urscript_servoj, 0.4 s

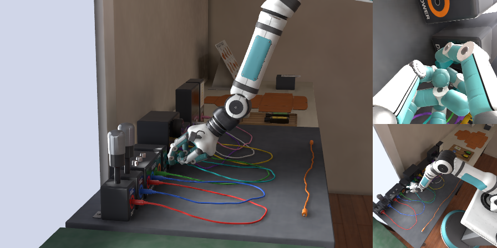R joints -11 67 92 15 -25 67, 746 110 36, 70 3 -71, 23 -95 19, 18, tips 0 14 126, 18 -10 143, 9 18 143, 15 -10 105, 22 8 81. Torso joints 813. Base. Camera 407 1730 519, 18 -96 -21, -98 -19 0
servoj([-0.1971, 1.1759, 1.6064, 0.2680, -0.4312, 1.1624])
rq_move(225)
set_thumb([0.000, 0.014, 0.126])
set_index([0.018, -0.010, 0.143])
set_middle([0.009, 0.018, 0.143])
set_ring([0.015, -0.010, 0.105])
set_little([0.022, 0.008, 0.081])
set_torso([0.813])
set_base([0.000, 0.000, 0.0000])

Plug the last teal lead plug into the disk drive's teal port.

servoj([-0.1981, 1.1877, 1.5822, 0.2795, -0.4415, 1.1467])
rq_move(207)
set_thumb([0.000, 0.028, 0.103])
set_index([0.017, 0.008, 0.141])
set_middle([0.020, 0.003, 0.140])
set_ring([0.013, -0.017, 0.094])
set_little([0.020, 0.007, 0.094])
set_base([0.000, 0.000, -0.0006])
